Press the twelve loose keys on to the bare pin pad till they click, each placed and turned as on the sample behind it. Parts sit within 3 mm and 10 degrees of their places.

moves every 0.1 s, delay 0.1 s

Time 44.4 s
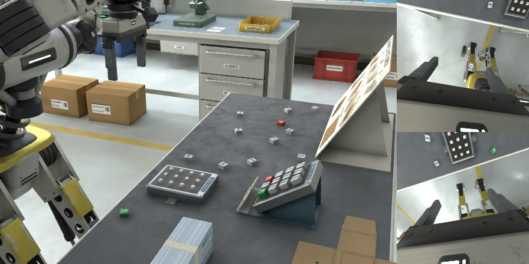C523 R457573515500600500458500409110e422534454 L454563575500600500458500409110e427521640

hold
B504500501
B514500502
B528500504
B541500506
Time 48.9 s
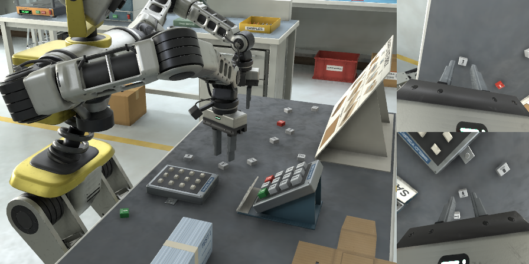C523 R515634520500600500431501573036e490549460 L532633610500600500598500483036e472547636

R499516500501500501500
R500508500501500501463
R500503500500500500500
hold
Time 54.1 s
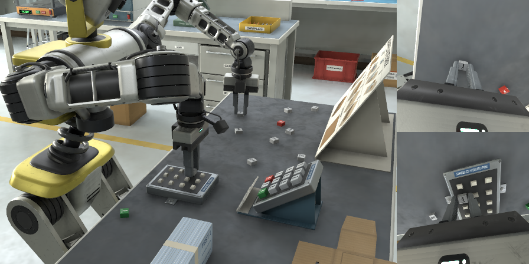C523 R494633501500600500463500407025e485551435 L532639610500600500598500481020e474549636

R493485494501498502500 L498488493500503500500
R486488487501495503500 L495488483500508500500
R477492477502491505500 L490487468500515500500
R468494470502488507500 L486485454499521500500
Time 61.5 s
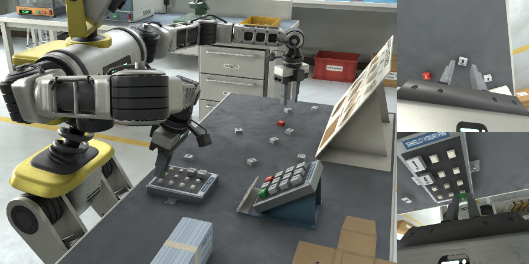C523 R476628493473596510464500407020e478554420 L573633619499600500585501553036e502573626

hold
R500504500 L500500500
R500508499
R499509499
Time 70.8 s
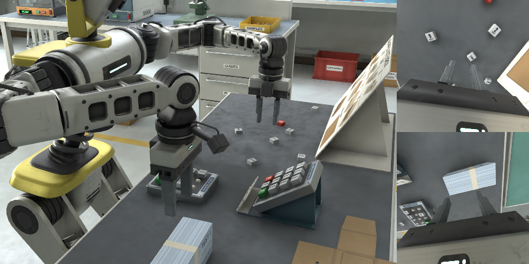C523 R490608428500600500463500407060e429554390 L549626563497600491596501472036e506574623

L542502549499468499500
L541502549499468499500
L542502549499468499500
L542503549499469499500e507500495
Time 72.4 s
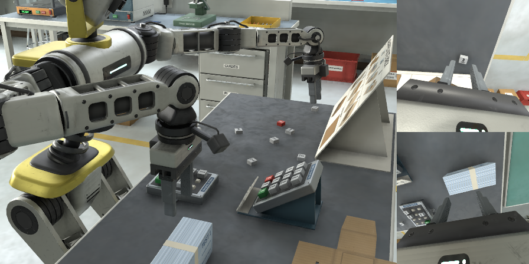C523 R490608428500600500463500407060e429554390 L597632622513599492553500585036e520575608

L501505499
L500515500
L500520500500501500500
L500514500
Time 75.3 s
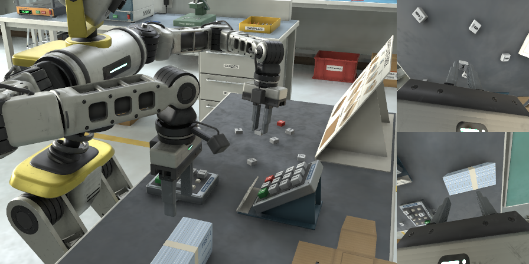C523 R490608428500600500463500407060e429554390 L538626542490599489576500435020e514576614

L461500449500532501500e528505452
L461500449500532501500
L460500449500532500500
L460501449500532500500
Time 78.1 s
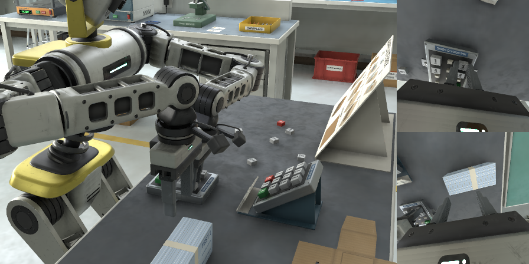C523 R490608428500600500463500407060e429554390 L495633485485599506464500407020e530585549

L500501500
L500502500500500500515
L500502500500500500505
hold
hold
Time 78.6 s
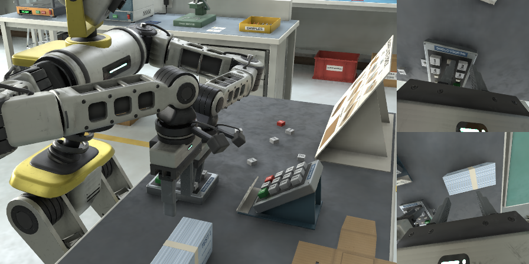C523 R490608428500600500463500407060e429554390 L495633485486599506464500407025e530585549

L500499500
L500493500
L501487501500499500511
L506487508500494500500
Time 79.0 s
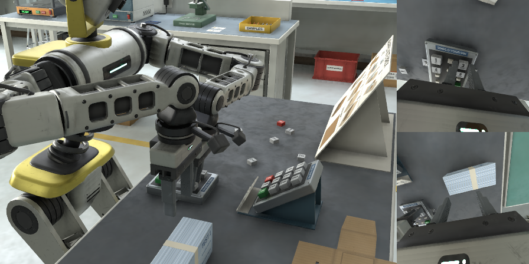C523 R490608428500600500463500407060e429554390 L495631485486599506464500407025e530585549

L512490517500487500500
L519493528499479499500
L524495537499472498500
L528497542500468498500
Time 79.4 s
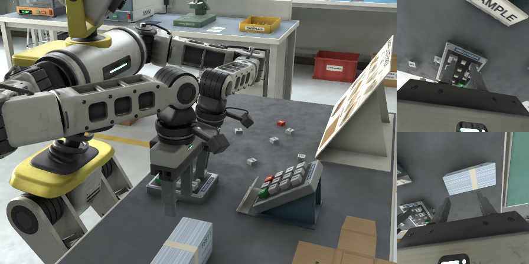C523 R490608428500600500463500407060e429554390 L501627495486599501487500401036e532582558

L531498545501466499500
L532498546501465499500
L531498547501465498500
L531499547502465498500
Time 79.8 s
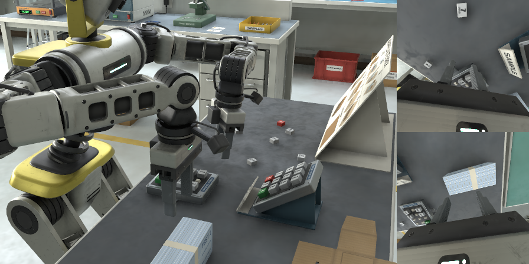C523 R490608428500600500463500407060e429554390 L514626515489599495539500408036e530581585

L531500547502465498500
L531500546502465498500
L531500546502465499500
L532501547502464499500
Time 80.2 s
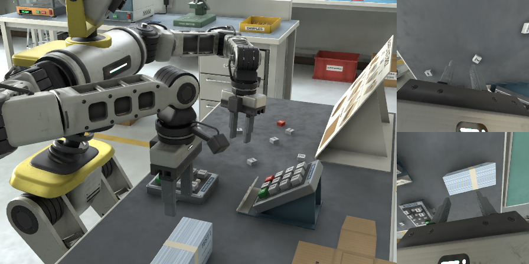C523 R490608428500600500463500407060e429554390 L527626535495600493580500440036e519578608

L532502547502464499500
L532502546503465499500
L531502546503465500500
L531503547502465500500
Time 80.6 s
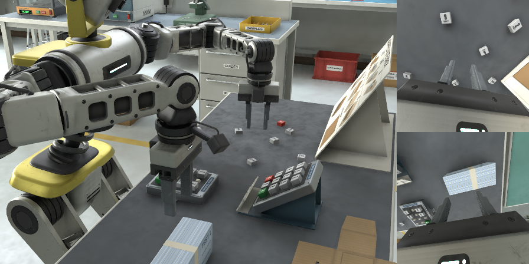C523 R490608428500600500463500407060e429554390 L541627556499600495600500491036e508575621

L531503547502465500500
L531504546503465500500
L531506545503466500500
L528507540502470500500
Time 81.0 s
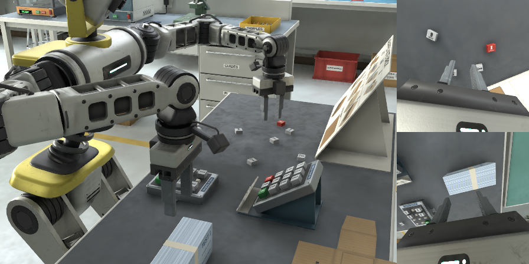C523 R490608428500600500463500407060e429554390 L556629579500600498587500549036e501573627

L523508534501475500500
L515509523501482500500
L509509513501490500500
L505505505501496500500
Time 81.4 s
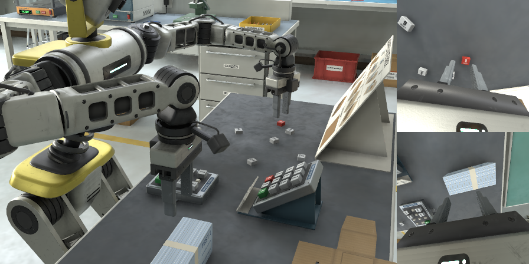C523 R490608428500600500463500407060e429554390 L562632590500600500571500571036e500573627

hold
L500500500
L500500500500500500500
hold
L500501500
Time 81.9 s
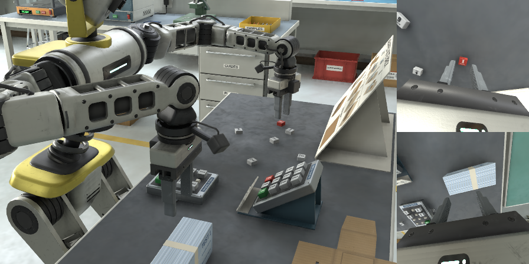C523 R490608428500600500463500407060e429554390 L563633591500600500569500572036e501574627

L499509500500499500500
L499517500500498500500
L500516501
L500509501500500500464
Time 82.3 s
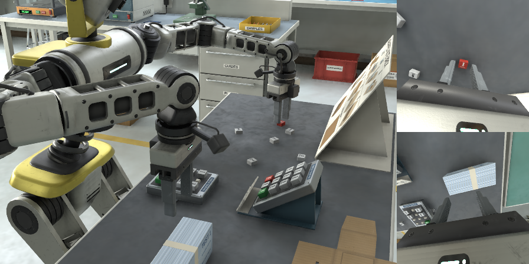C523 R490608428500600500463500407060e429554390 L563638591500600500568500573036e501575627

L500503500
hold
hold
R501500501500501500476 L500498499
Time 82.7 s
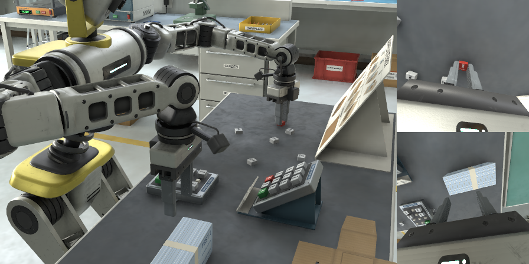C523 R490608428500600500463500407060e429554390 L563639591500600500568500573020e501575626

R504501508499508499500 L499488499
R507502516499517499500 L497474497500503500500
R511504524499527498500 L492461492500508500500
R515505531498534498500e531487510 L485454485500514500500
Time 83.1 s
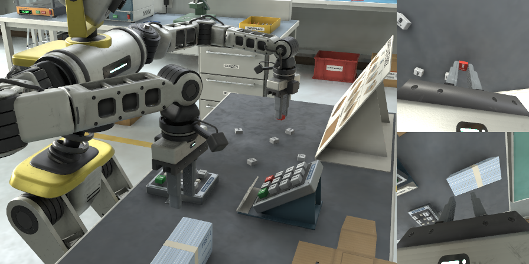C523 R493609433501600499447500415036e432553391 L562631590500600500571500571020e501574627

R517506536498539498500e539484516 L477454477500522500500
R518506539498543498500e542485520 L470457471500529501500
R519506539497544498500e544486525 L465464466500533501500
R519506539497544498500 L463471463500535501500
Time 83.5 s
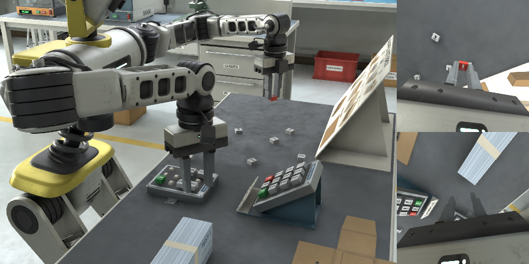C523 R500612449502600494408499460036e448547398 L551611579501600500591499541020e500570628

R519506540497545499500 L461477461500537501500
R518507540497545500500 L460482460500538501500
R518507539497544501500 L460487460499539501500
R518507539497544501500e534497541 L459490459499539501500e520492482
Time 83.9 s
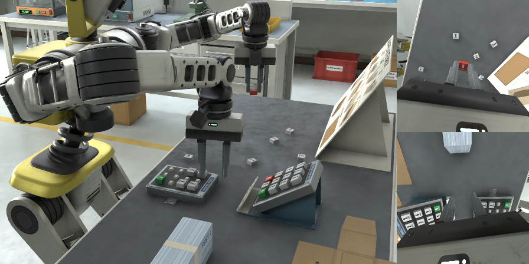C523 R507614467496599489403499525036e468543413 L535602562501600501599499487020e505570624

R519508539497544501500e530499542 L459494459500539501500
R519508539497544501500e526503541 L459497459500539501500
R519508539498544502500e523507540 L459501458499539501500e529496463
R518508539499544503500 L458503458499539501500e529492457
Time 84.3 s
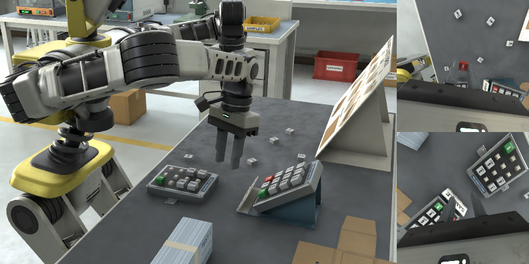C523 R516618486485598490447500585036e483544436 L516600542501600500570500429020e519567610

R518508539499544503500 L458507459500539501500e529494451
R519509539499544503500 L459511459500539501500e525490444
R519510540500543503500 L459516459499539501500e521492442
R518511539501543502500 L459520460499538501500e516499436
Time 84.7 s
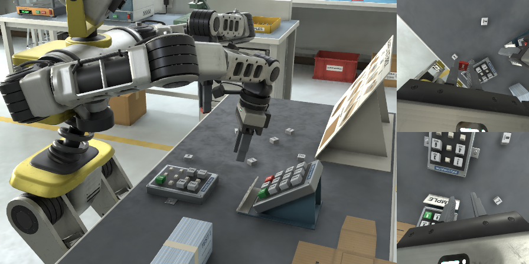C523 R523622501477597500502500600036e488548448 L501603526501600501527500404020e528564593

R518511539501544502500 L461528462500536501500
R518512538502543503500 L464535464500533501500
R516513534502538502500 L472539472499526501500
R514513528502531501500 L481539481499518501500
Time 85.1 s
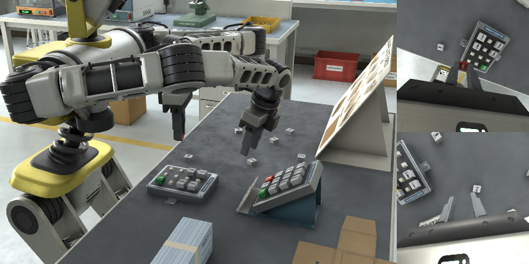C523 R531627520479596518567500575036e492556463 L484618510501600501472501404020e533570561

R510513519501522501500 L489532490499509501500
R506512511501513500500 L495523496499504501500
R503507505501506499500 L498512498
L500504499500500500500
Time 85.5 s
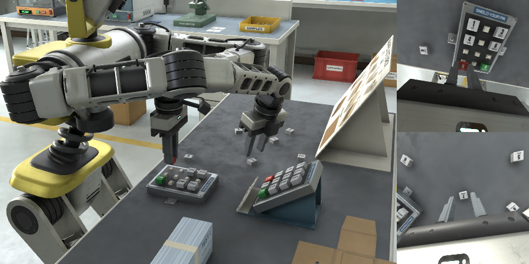C523 R534632526483596524582500558036e492560466 L481628507500600500463500407020e533576558

R500500500500500500500
hold
hold
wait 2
L499504500
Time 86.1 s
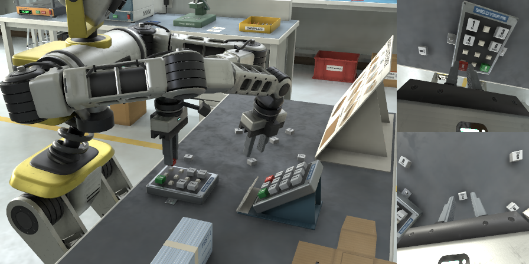C523 R534632526483596524582500557036e492560466 L481629507500600500464500407020e533577558

L499508500
L500509500
L500508500
L500507500
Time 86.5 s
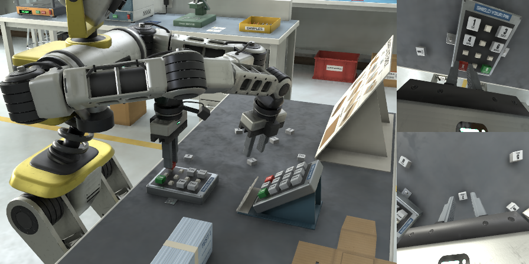C523 R534632526483596524582500557036e492560466 L481631507500600500464500407020e532579558

L500506500
L500504500
hold
hold
L500501500
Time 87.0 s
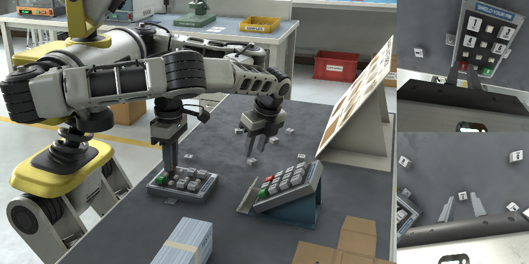C523 R534632526483596524582500557036e492560466 L481633507500600500464500407020e532579558

L500499500
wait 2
R499510500 L500500500
R498520500e502515499 L500501500
R498518500e502516498
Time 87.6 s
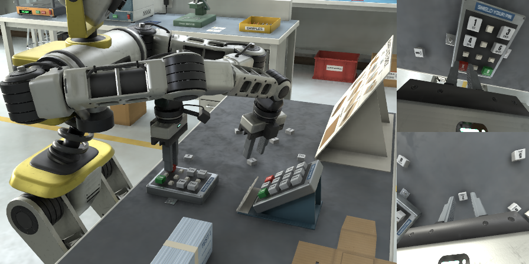C523 R534636526483596524582500557036e492563466 L481633507500600500464500407020e532579558

R500509500500500500464 L500501500500500500515
L500501500500500500505
hold
hold
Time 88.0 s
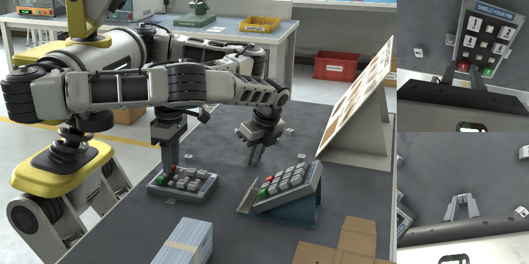C523 R534639526483596524582500557020e492565466 L481633507500600500464500407025e532579558

L500499500
L500493500
L501487501500499500511
L508487506500493500500
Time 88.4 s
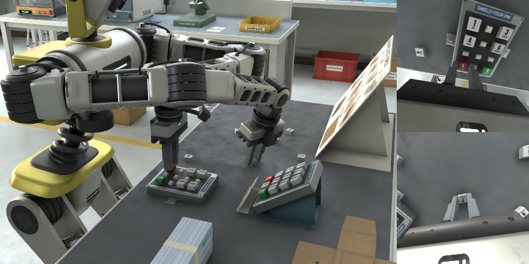C523 R534638526483596524582500558020e492565466 L481631507500600500464500407025e532579558

L516489512500486500500
L526492520500478500500
L533495527500471500500
L537497533500465500500
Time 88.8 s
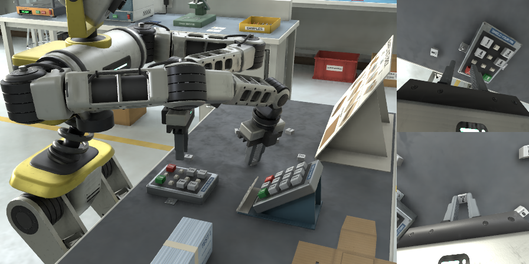C523 R534638526483596524582500557020e492565466 L490627513500600500489500401036e533576568

L538497537500463500500
L537498539500462500500
L535500541501461500500
L533501542501461500500e469492557
